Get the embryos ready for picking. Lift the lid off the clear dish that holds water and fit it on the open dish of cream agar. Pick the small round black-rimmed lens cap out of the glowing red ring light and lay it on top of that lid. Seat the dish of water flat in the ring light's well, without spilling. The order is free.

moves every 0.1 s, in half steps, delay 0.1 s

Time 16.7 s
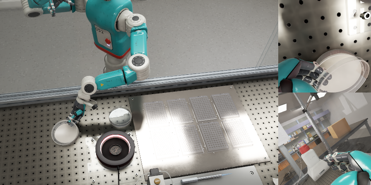C551 R440665483565504424424494435063t510492581i514569582m503570583r492570580l481569568e394699533 L445747414441526423491404475022t510487582i514455582m503455583r492450580l481449573e510710456

L502498503506498491500
L500498504505500492500
L500498504505500492500
L502498503505500492500
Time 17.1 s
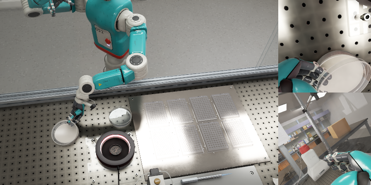C551 R440665483565504424424494435063t510492581i514569582m503570583r492570580l481569568e394699533 L445747414444533424485406470022t510487582i514455582m503455583r492450580l481449573e508709456

L502498503505500492500
L500498504507500493500
L500498504507500493500
L502498503505498492500
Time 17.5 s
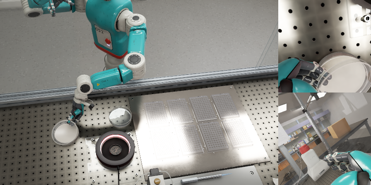C551 R440665483565504424424494435063t510492581i514569582m503570583r492570580l481569568e394699533 L445747414445539426480408466022t510487582i514455582m503455583r492450580l481449573e506708456

L502498503505498492500
L500498504505500492500
L500498504505500492500
L502498503505500492500
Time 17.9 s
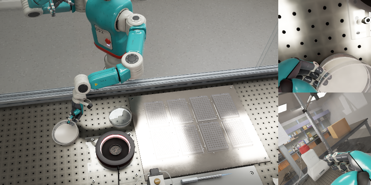C551 R439665483565504424424494435063t510492581i514569582m503570583r492570580l481569568e394699533 L445747414448544427475410463022t510487582i514455582m503455583r492450580l481449573e504707456

L502498503506500494500
L502498503507500496500
L502500503507500496500
L502500503507500496500
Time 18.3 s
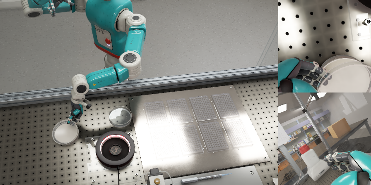C551 R439665483565504424424494435063t510492581i514569582m503570583r492570580l481569568e394699533 L446747414450551429471414459022t510487582i514455582m503455583r492450580l481449573e502707456

L502498503505500497500
L500498504505500497500
L503500505507500496500
L503500505507500496500
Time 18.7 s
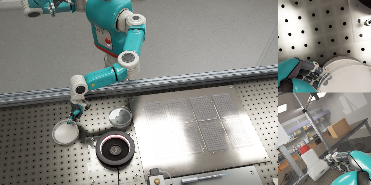C551 R439665483565504424424494435063t510492581i514569582m503570583r492570580l481569568e394699533 L446747415452555432468417455022t510487582i514455582m503455583r492450580l481449573e500707456

L502498503505500497500
L502498503504500495500
L503500505506500494500
L502500506507500496500
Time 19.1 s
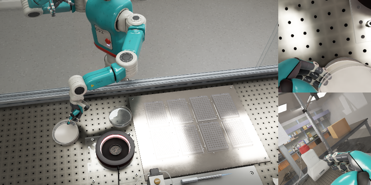C551 R439665483565504424424494435063t510492581i514569582m503570583r492570580l481569568e394699533 L446748415454559434466419452022t510487582i514455582m503455583r492450580l481449573e498707457

L502498503505498497500
L502500503505500497500
L503500505505500497500
L504500507505500497500
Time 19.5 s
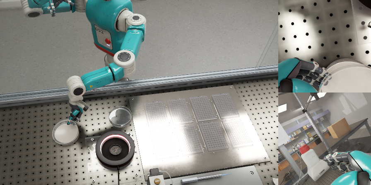C551 R439665483565504424424494435063t510492581i514569582m503570583r492570580l481569568e394699533 L446748415455563436464422448022t510487582i514455582m503455583r492450580l481449573e496706457

L505500508505500497500
L507500510505500497500
L507500510505500497500
L505500508505500497500
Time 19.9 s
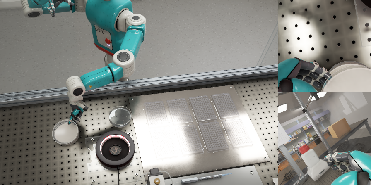C551 R439665483565504424424494435063t510492581i514569582m503570583r492570580l481569568e394699533 L447748416457566439462425446022t510487582i514455582m503455583r492450580l481449573e496706457

L504500507
hold
hold
hold
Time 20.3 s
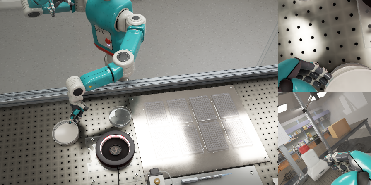C551 R439665483565504424424494435063t510492581i514569582m503570583r492570580l481569568e394699533 L447749417458568440461427444022t510487582i514455582m503455583r492450580l481449573e496706457

Lt500489500
Lt500485499
hold
hold
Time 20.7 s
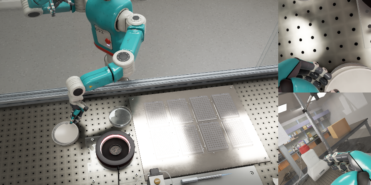C551 R439665483565504424424494435063t510492581i514569582m503570583r492570580l481569568e394699533 L447749417458568440461427444010t510475582i514455582m503455583r492450580l481449573e496706457

hold
hold
Lt500499500
hold
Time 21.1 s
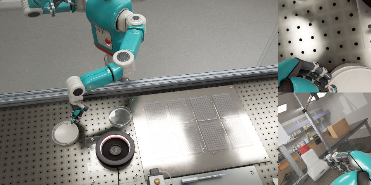C551 R439665483565504424424494435063t510492581i514569582m503570583r492570580l481569568e394699533 L447749417458568440461427444007t510472582i514455582m503455583r492450580l481449573e496706457

hold
L503482512503488508500t500519501i500492501m500492500r500496500l500496499
L504468517504476517500t500532500i500480500m500481500r500485500l500487498
L501464516506464524500t500533499i500479500m500477500r500481500l500484496
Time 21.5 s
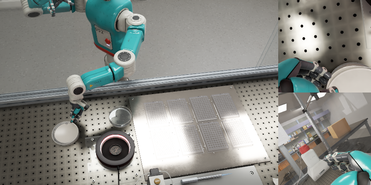C551 R439665483565504424424494435063t510492581i514569582m503570583r492570580l481569568e394699533 L447746418459567438467426441020t510480583i514450583m503451583r492448581l481447572e496706457

L496470512508456531500r500485499e518490498
L492480505510454534500i500493499l500494497
L489490498510454534500
L487494492509452532500r500499500l500498499
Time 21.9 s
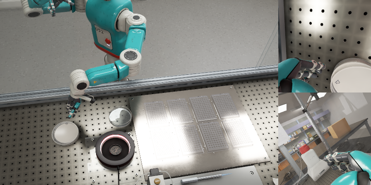C551 R440665483565504424424494435063t510492581i514569582m503570583r492570580l481569568e394699534 L446741418466562430509427432063t510508581i514431582m503431583r492430580l481432568e502705456

L488494489509452532500
L490496488508454535500
L490498485508454535500
L490498480509454532500
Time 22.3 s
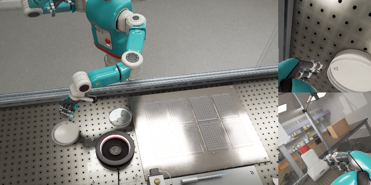C551 R439665483565504424424494435063t510492581i514569582m503570583r492570580l481569568e394699534 L443740415477560424548439437063t510508581i514431582m503431583r492430580l481431568e503707456

L490500478509454532500
L492504477509454532500
L494506476507452533500
L494506473507452533500
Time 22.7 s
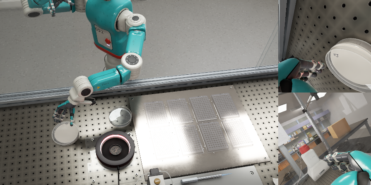C551 R439665483565504424424494435063t510492581i514569582m503570583r492570580l481569568e394699534 L441741409489561422580458456063t510508581i514431582m503431583r492430580l481431568e502709456

L496508472510454534500
L498510471510454534500e482508505
L502512470507454533500
L504512469507454533500
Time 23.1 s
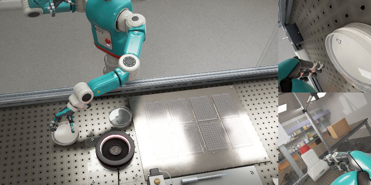C551 R439665483565504424424494435063t510492581i514569582m503570583r492570580l481569568e394699533 L441744403499565424596479481063t510508581i514431582m503431583r492430580l481431568e500711457

L506512472509454532500
L508510478507462526500
L507506486506472520500
L506502494502484511500
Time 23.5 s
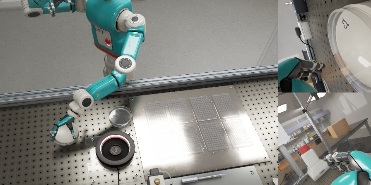C551 R439665483565504424424494435063t510492581i514569582m503570583r492570580l481569568e394699533 L442746396507570429600500510063t510508581i514431582m503431583r492430580l481431568e497714458

L504500502
hold
hold
hold
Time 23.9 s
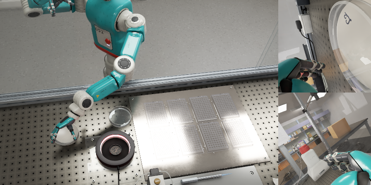C551 R439665483565504424424494435063t510492581i514569582m503570583r492570580l481569568e394699533 L442747395508570429599503514063t510508581i514431582m503431583r492430580l481431568e496714458

hold
L503496508
L502496511
hold
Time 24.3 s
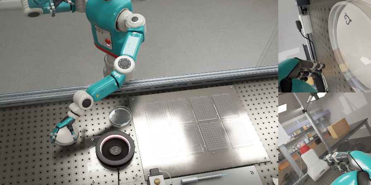C551 R439665483565504424424494435063t510492581i514569582m503570583r492570580l481569568e394699533 L442747396508570429599503514063t510508581i514431582m503431583r492430580l481431568e496714458

hold
hold
L503510505
L502522503501500502500
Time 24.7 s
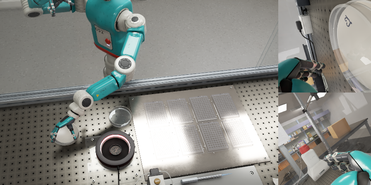C551 R439665483565504424424494435063t510492581i514569582m503570583r492570580l481569568e394699533 L442747396508570429599503514063t510508581i514431582m503431583r492430580l481431568e496714458

L504526507
L505522511
L506512513
L509502513
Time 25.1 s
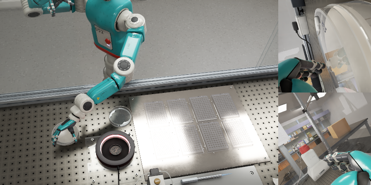C551 R439665483565504424424494435063t510492581i514569582m503570583r492570580l481569568e394699533 L442752396508571430599504514063t510508581i514431582m503431583r492430580l481431568e496717459

L509498513
L508496512
L504490509
L502480506
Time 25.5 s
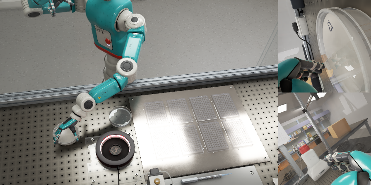C551 R440665483565504424424494435063t510492581i514569582m503570583r492570580l481569568e394699533 L443752398508571430599504514063t510508581i514431582m503431583r492430580l481431568e498717458

L502472503
L504468502
L504478502
hold
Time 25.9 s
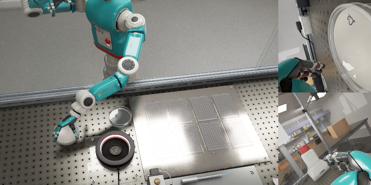C551 R439665483565504424424494435063t510492581i514569582m503570583r492570580l481569568e394699533 L444747397508571430599504514063t510508581i514431582m503431583r492430580l481431568e499715458

hold
L502498506
hold
hold
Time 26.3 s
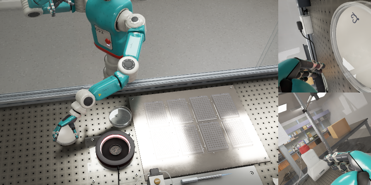C551 R439665483565504424424494435063t510492581i514569582m503570583r492570580l481569568e394699533 L444746397508571430599504514063t510508581i514431582m503431583r492430580l481431568e499715457

Lm500504500r500501500
Li498500500m500520496r500515501l501505503
Li497500500m500535483r501535491l502524504
Li497500500m501533473r501539474l505540491
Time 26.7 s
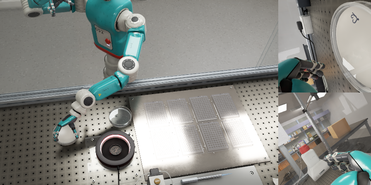C551 R439665483565504424424494435063t510492581i514569582m503570583r492570580l481569568e394699533 L444746397508571430599504514061t510508581i513431582m502444581r492439581l482434569e500715458

Lm503519472r501527465l504535473
Ll504517470
Lr501501488l501503480
Lm500501497
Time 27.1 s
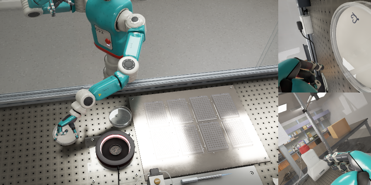C551 R439665483565504424424494435063t510492581i514569582m503570583r492570580l481569568e394699533 L444746397508571430599504514047t510508581i510431582m504471551r493474546l486474544e500715458

L506498506t500497501i500502500r500500498l500500497
L527494504503496501500t500487503i500510503
L553490501508490502500t500497501i500502501
L579486497514484503500
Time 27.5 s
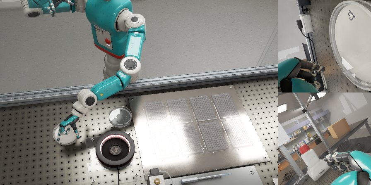C551 R439665483565504424424494435063t510492581i514569582m503570583r492570580l481569568e394699533 L447746397509572431599504516038t510502583i510436583m504472549r493474544l486474539e502715457

L597484495517480504500
L604488492516480502500
L605492489517478504500
L605496485518478502500
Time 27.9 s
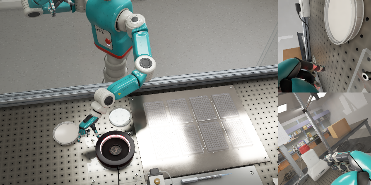C551 R440665483565504424424494435063t510492581i514569582m503570583r492570580l481569568e394699533 L467744395516579441595503530042t510504582i510434583m504472549r493474543l486474539e515713457

L599498484518478502500e530486507
L582498487513482501500
L561498491508488502500
L532500498506494501500
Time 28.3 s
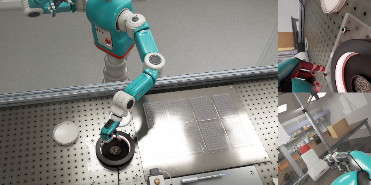C551 R440665483565504424424494435063t510492581i514569582m503570583r492570580l481569568e394699533 L486744392522586453590501544042t510504582i510434583m504472549r493474543l486474539e524710459

hold
hold
hold
hold
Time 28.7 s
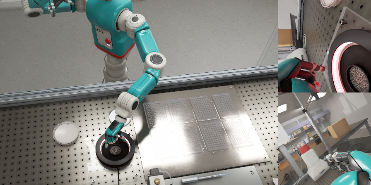C551 R440665483565504424424494435063t510492581i514569582m503570583r492570580l481569568e394699534 L489744391522587455589500545042t510504582i510434583m504472549r493474543l486474539e525710459

L500496504
L500504504t500496501i500504501
L500520504t500479502i500521502m500500499r500499499l500500499
L500532504t500494501i500506501m500499500r500499500l501500500
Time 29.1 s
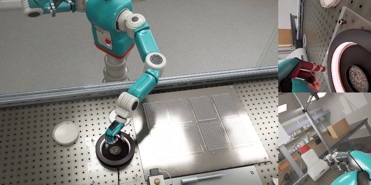C551 R440665483565504424424494435063t510492581i514569582m503570583r492570580l481569568e394699534 L489745391522587455589500545038t510502583i510436584m504472549r493474543l486474539e525710459

L500538504500498500500t501479499i501520499m500500499r500500499l501500499
L500536504t500509498i500490498m500500501r500500501l500500501
L500530504t500495499i500505499m500501500r500501500l500499500
L499518506t499514498i499486498m500500501r500500501l500500501
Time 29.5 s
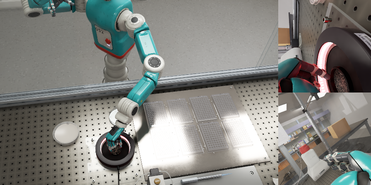C551 R440665483565504424424494435063t510492581i514569582m503570583r492570580l481569568e394699534 L489753391523587456589500546022t510491584i510447584m504471548r493473543l486474539e524713459

Lt500510498i500490498
Lt502511498i501488498
Lt501505499i501495499
Lt500501500i500500501
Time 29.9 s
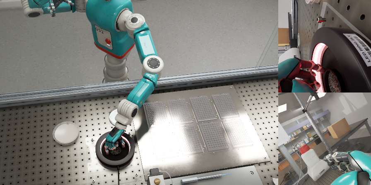C551 R440665483565504424424494435063t510492581i514569582m503570583r492570580l481569568e394699533 L489755391523587456589500546039t510502581i510435582m504471549r493473544l486474540e523715459

Lt500499501i500502501
hold
L498496504
hold
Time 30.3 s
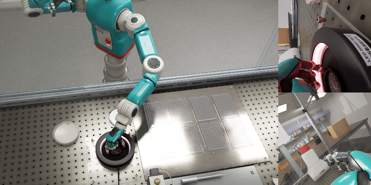C551 R440665483565504424424494435063t510492581i514569582m503570583r492570580l481569568e394699534 L489754391523587456589500546038t510502582i510437583m504471549r493473544l486474540e523714460

hold
hold
Lt500496500i500504500
hold
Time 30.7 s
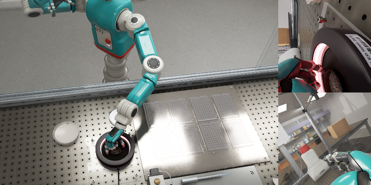C551 R440665483565504424424494435063t510492581i514569582m503570583r492570580l481569568e394699534 L489754391523587456589500546037t510501582i510437583m504471549r493473544l486474540e523714459

Li500504500
Lt500497500i500504500
Lt500497500
Lt500501500i500500499
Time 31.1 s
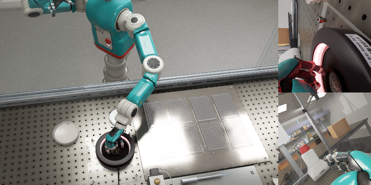C551 R440665483565504424424494435063t510492581i514569582m503570583r492570580l481569568e394699534 L489754391523587456589500546029t510496582i510443583m504471549r493473544l486474540e523714459

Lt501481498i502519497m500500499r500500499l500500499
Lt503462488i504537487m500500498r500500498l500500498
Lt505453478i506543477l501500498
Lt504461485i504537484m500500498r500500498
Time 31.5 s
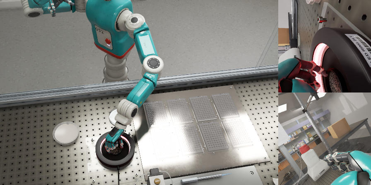C551 R440665483565504424424494435063t510492581i514569582m503570583r492570580l481569568e394699534 L489754391523587456589500546025t510493582i511444582m504471547r493474542l486474538e523714459

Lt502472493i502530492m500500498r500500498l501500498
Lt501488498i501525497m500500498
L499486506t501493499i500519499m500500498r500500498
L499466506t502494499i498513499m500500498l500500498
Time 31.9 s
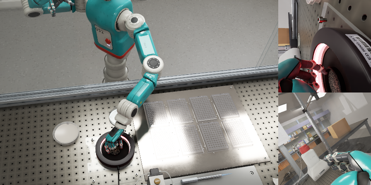C551 R440665483565504424424494435063t510492581i514569582m503570583r492570580l481569568e394699534 L489754391523587456589500546026t510495582i510445583m504471545r493474540l486474536e523714459

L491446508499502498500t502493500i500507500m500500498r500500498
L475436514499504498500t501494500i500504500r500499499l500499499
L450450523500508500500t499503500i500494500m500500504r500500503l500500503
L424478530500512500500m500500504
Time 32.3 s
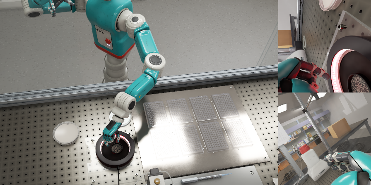C551 R440665483565504424424494435063t510492581i514569582m503570583r492570580l481569568e394699534 L485743392522586455590500544018t511489582i510450583m504471543r494473539l486474535e524711459

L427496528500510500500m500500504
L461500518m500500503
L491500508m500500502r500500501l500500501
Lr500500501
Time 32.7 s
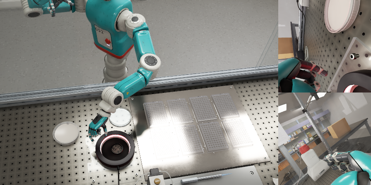C551 R439665483565504424424494435063t510492581i514569582m503570583r492570580l481569568e394699533 L474742396520587454592500539026t510494582i510444583m504472549r494474542l486474538e520711458

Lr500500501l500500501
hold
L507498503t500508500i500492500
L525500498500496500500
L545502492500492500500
